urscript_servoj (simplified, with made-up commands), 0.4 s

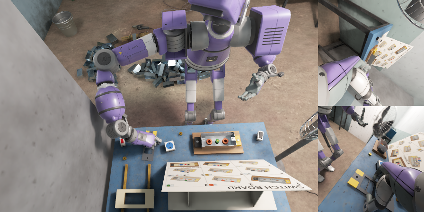R joints 124 73 -118 90 132 -59 -87, 446 -336 849, 0 -1 -100, 11 99 -1, 30, tips 16 16 108, 16 78 108, 6 44 70, -10 40 62. L joints -37 15 17 131 -38 57 -143, 214 158 952, 34 -63 70, -69 34 64, 96, tips 15 12 123, 21 -106 124, 4 -106 125, -13 -107 122. Torso joints 398. Base. Camera 758 -184 1732, -51 -10 -86, -1 99 -12
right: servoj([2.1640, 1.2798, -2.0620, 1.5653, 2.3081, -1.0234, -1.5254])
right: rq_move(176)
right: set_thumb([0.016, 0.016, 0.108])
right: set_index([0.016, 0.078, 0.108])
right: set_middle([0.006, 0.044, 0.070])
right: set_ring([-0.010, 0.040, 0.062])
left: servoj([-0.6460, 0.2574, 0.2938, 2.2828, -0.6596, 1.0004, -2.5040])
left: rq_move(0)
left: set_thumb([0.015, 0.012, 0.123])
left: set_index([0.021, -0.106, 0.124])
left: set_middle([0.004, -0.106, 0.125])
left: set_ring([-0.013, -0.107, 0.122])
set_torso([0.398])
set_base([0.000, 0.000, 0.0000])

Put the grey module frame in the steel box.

right: servoj([2.2345, 1.2926, -2.1059, 1.6095, 2.2979, -1.0144, -1.4727])
right: rq_move(216)
right: set_thumb([0.016, 0.025, 0.106])
right: set_index([0.017, 0.068, 0.106])
right: set_middle([0.006, 0.044, 0.065])
right: set_ring([-0.010, 0.041, 0.057])
left: servoj([-0.6469, 0.2570, 0.2948, 2.2822, -0.6585, 1.0022, -2.5048])
set_base([0.000, 0.000, 0.0002])
